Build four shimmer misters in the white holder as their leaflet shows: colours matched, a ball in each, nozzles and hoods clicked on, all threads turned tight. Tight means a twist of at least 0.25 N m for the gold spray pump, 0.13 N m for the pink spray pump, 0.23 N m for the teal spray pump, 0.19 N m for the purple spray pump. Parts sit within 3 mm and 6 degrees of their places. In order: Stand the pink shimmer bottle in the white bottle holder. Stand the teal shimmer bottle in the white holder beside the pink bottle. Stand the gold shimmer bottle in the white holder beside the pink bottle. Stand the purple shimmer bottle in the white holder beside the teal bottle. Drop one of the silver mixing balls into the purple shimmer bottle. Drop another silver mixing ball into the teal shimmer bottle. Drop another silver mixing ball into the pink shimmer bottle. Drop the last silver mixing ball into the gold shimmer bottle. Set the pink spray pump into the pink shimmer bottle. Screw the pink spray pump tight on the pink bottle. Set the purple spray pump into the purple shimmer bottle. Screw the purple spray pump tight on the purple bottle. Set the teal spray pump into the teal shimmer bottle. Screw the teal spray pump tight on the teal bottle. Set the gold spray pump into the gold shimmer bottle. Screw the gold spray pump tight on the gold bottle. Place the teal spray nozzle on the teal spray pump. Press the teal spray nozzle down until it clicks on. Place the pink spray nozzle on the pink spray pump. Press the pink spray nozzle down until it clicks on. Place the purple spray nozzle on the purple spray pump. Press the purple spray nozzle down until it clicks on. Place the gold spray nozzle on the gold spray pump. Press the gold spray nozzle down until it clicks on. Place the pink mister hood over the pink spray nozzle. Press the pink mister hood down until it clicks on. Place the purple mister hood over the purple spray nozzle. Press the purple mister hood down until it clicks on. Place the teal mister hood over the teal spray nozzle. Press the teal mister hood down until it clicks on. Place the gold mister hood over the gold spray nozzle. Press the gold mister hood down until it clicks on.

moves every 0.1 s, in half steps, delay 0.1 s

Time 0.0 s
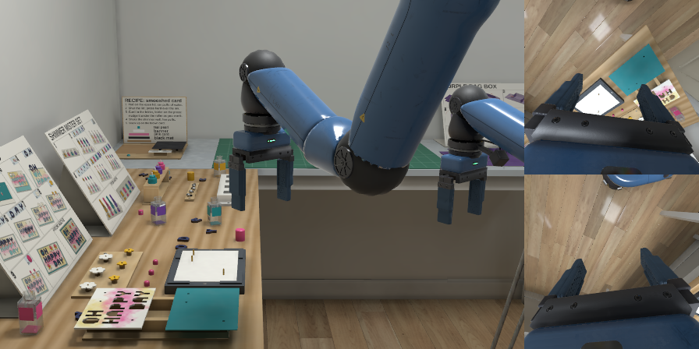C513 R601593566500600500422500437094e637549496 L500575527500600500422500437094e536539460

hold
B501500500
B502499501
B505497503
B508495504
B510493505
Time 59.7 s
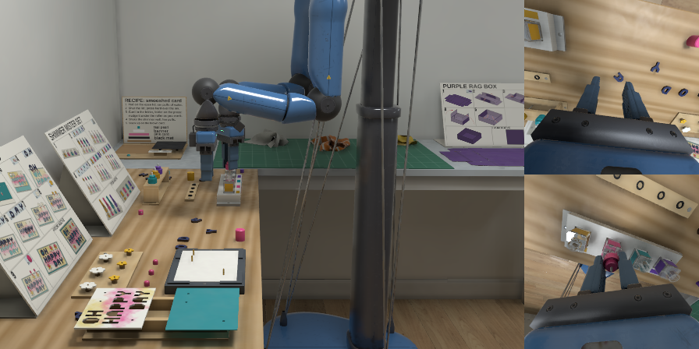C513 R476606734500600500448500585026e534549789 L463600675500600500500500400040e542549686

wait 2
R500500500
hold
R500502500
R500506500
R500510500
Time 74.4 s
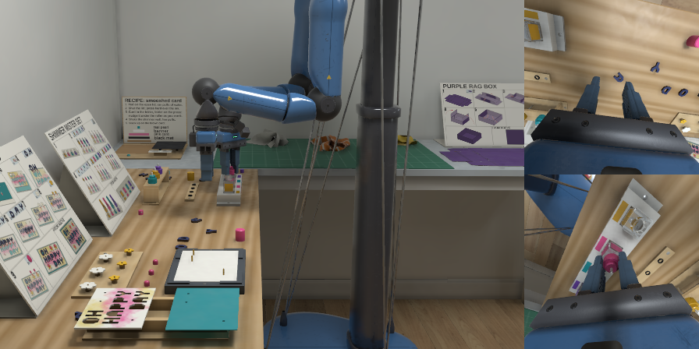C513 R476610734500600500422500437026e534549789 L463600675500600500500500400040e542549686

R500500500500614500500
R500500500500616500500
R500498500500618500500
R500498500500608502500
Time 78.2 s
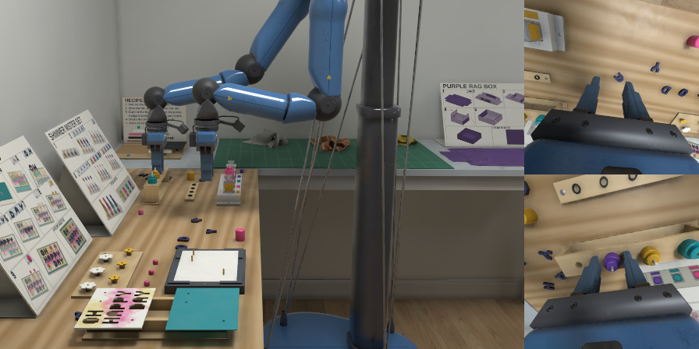C513 R418613750500600500501500400040e490533776 L463600675500600500500500400040e542549686

hold
hold
hold
hold
R500488500500494500493
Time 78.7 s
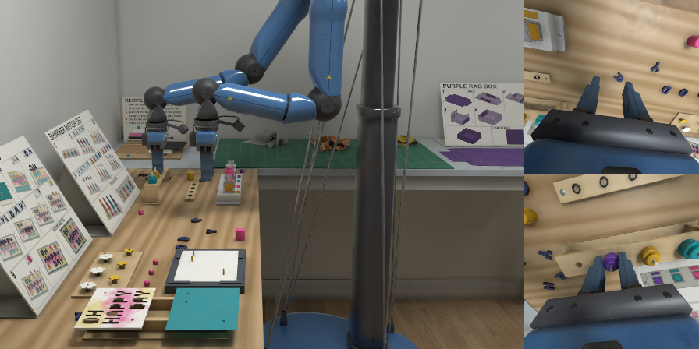C513 R418613750500600500501500400026e490533776 L463599675500600500500500400040e542549686

R500464500500482500504
R504440500500460500500
R508420501500426500500
R523416508502402500500
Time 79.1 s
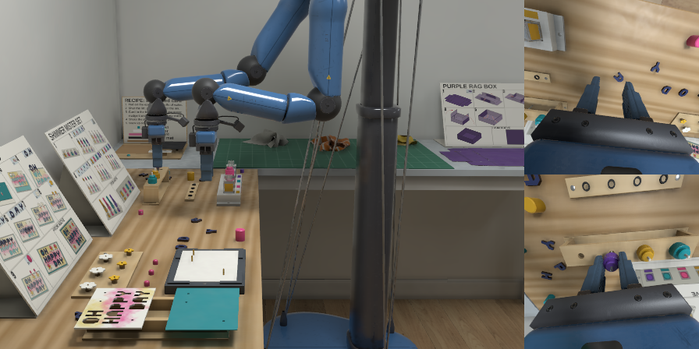C513 R418604749499600500525500403026e494536777 L463600675500600500500500400040e542549686

R546426515502394500500
R567444521502394498500
R579460526500394498500
R588474529500394498500
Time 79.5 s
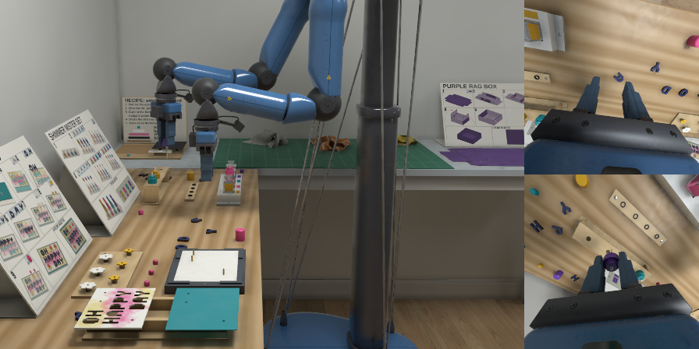C513 R429588753499600500587501450026e506542781 L463600675500600500500500400040e542549686

R592486530502394498500
R592496530502394500500
R592504530500394500500
R592508530500394498500
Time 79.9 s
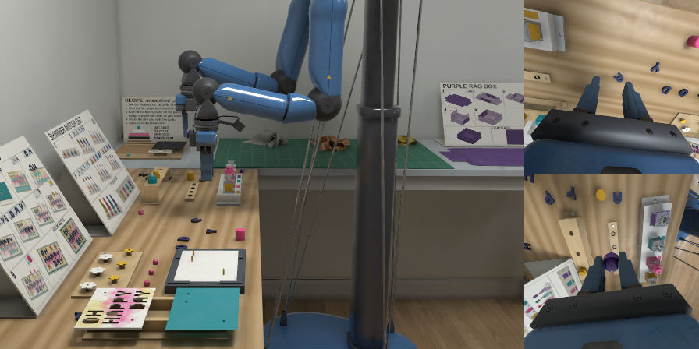C513 R447586758499600500598501519026e519547786 L463599675500600500500500400040e542549686

R590514528502394498500
R585522527500396500500
R579532526500400500500
R560544520500406500500
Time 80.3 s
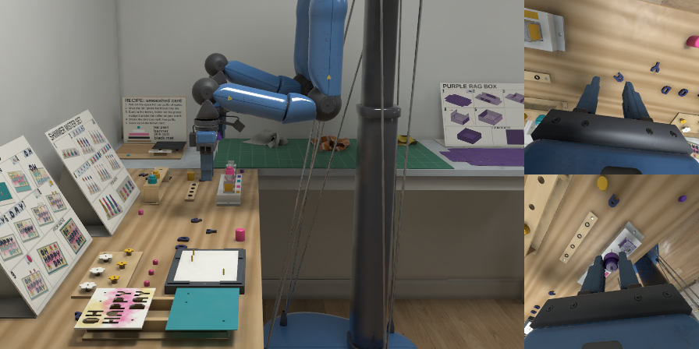C513 R469590765500600500546500589026e543549796 L463599675500600500500500400040e542549686

R533556510500416500500
R513560505500432500500
R502556500500454500500
R500542500500474500500
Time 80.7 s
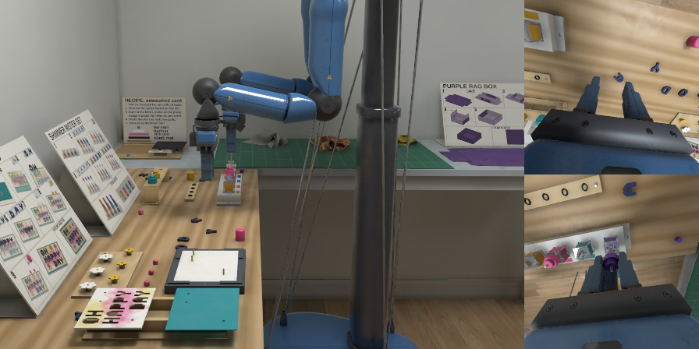C513 R476602767500600500490500599026e549548798 L463599675500600500500500400040e542549686

R500520500500488500500
hold
R500498500
hold
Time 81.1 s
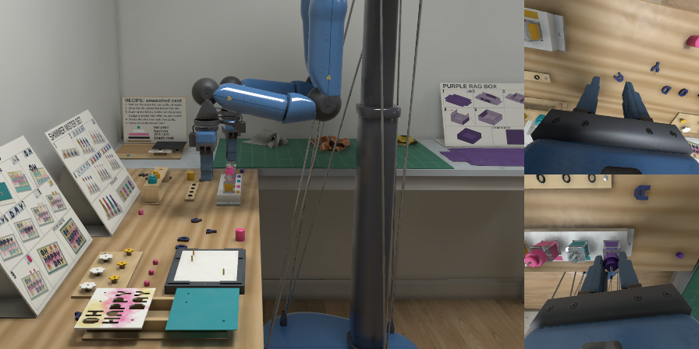C513 R475606767500600500481500598026e549548798 L463600675500600500500500400040e542549686

hold
hold
hold
R500502500
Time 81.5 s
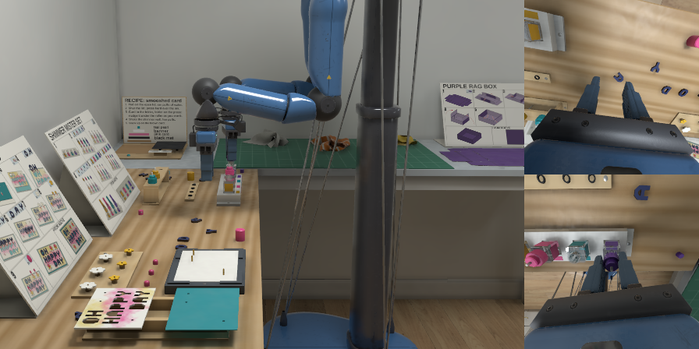C513 R475606767500600500481500598026e549548798 L463600675500600500500500400040e542549686

R500506500
R500508500
R500510500
R500510500
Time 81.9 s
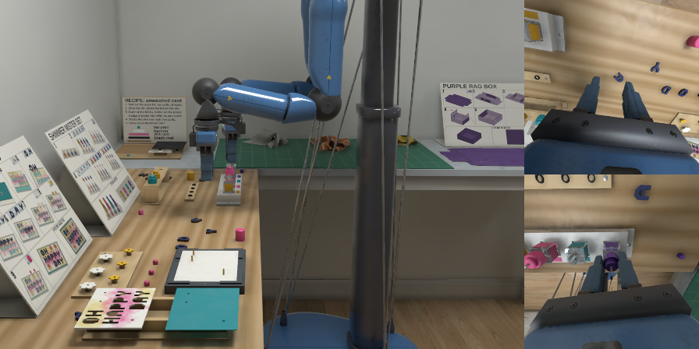C513 R475608767500600500481500598026e549548798 L463599675500600500500500400040e542549686

R500506500
hold
hold
R500502500500550500500
R500502500500600500500
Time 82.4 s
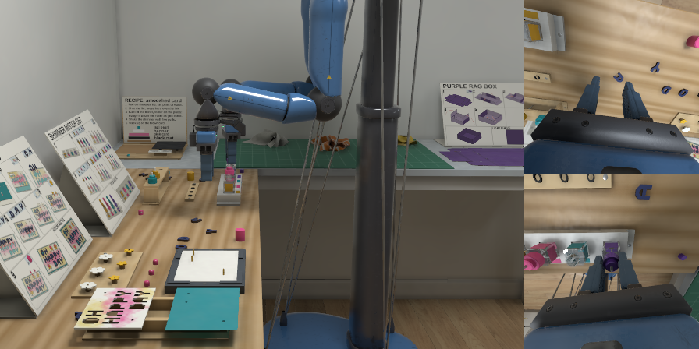C513 R475608767500600500487500599026e549548798 L463599675500600500500500400040e542549686

R500502502500616500500
R500502502500618500500
R500502500500618500500
R500502500500618500500
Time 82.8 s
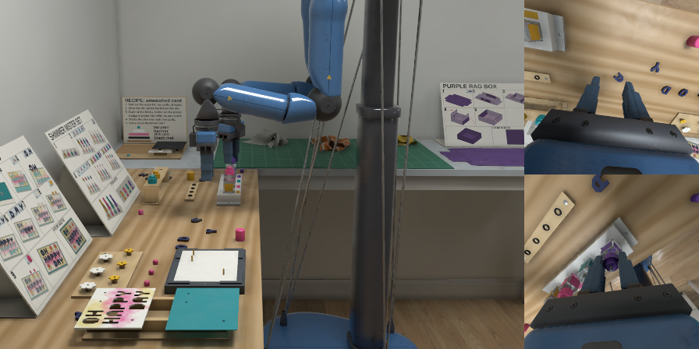C513 R475609767500600500568500573026e549548798 L463600675500600500500500400040e542549686

R500502500500618500500
R500502502500618500500
R500502502500618500500
R500502500500616500500
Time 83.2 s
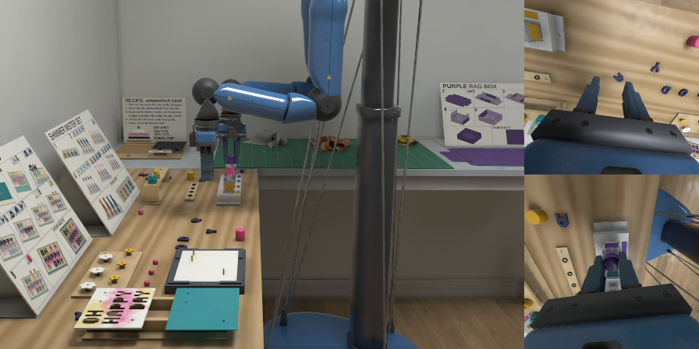C513 R475609767500600500600500492026e549548798 L463599675500600500500500400040e542549686

R500502500500616500500
R500502502500616500500
R500502502500618500500
R502502500500618500500
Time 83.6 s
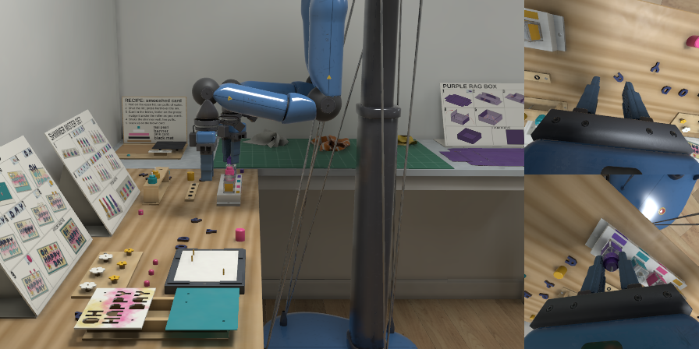C513 R475609767500600500557500418026e549548798 L463599675500600500500500400040e542549686

R502502500500618500500
R500502502500616498500
R500502502500616498500
R502502500500618500500
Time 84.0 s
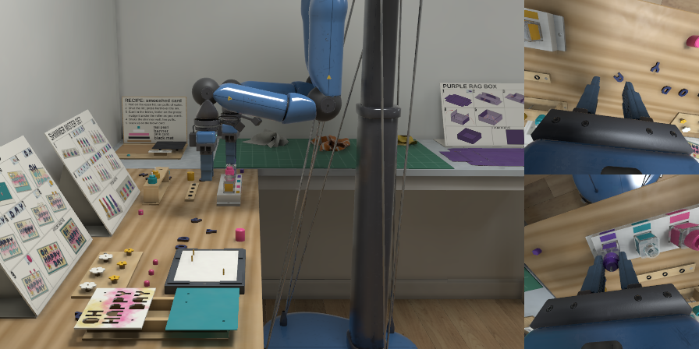C513 R475609767500600500471500404026e549548798 L463599675500600500500500400040e542549686

R502502500500618500500
R502502500500616500500
R500502500500616500500
R500502500500618500500
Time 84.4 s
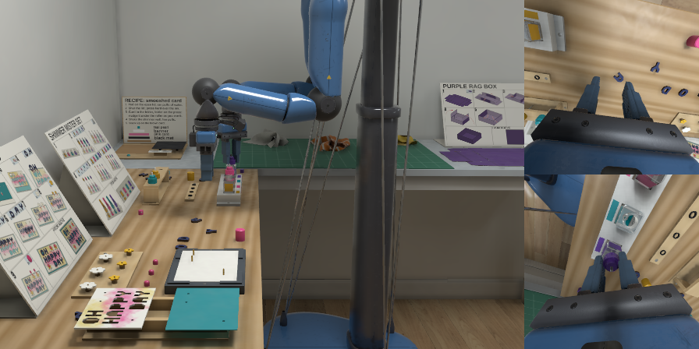C513 R475609767500600500412500453026e549548798 L463599675500600500500500400040e542549686

R500502500500618500500
R500502500500616500500
R500502500500616500500
R500502500500608500500
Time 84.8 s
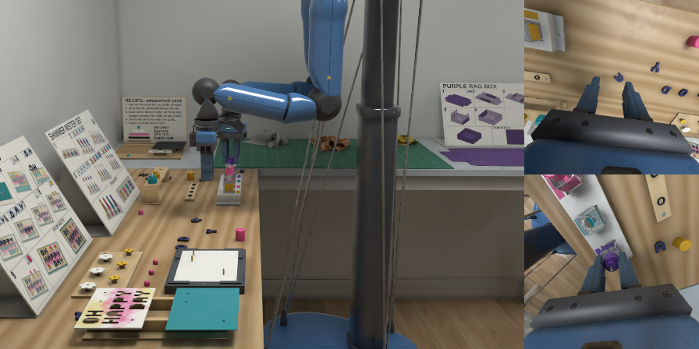C513 R475609767500600500408500540026e549548798 L463599675500600500500500400040e542549686

R500502500500568500500
hold
R500502500500504500500
hold
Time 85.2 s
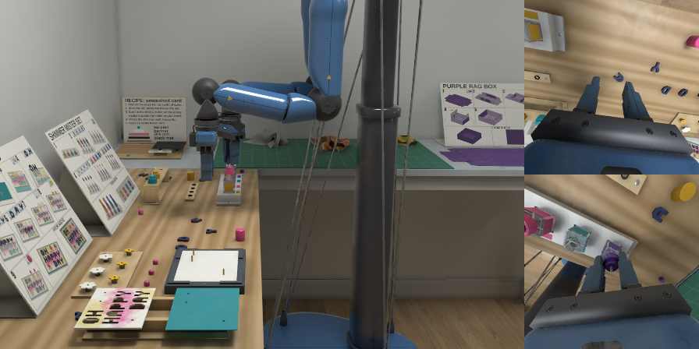C513 R475609767500600500441500580026e549548798 L463599675500600500500500400040e542549686

hold
R500502500500498500510
R500502500500498500508
hold
hold
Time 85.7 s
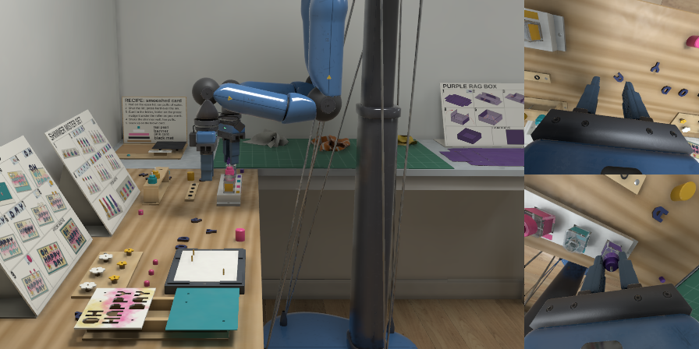C513 R475609767500600500441500581033e549548798 L463599675500600500500500400040e542549686

R500500500500492500500
R500498500500450500500
R502498500500406500500
R500500500500386500500
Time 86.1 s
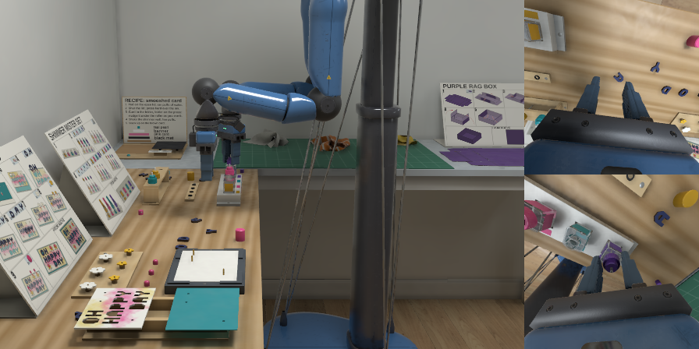C513 R475609767500600500422500562034e549548798 L463599675500600500500500400040e542549686

R500500500500384500500
R500498500500384500500
R500500500500382500500
R500500500500382500500
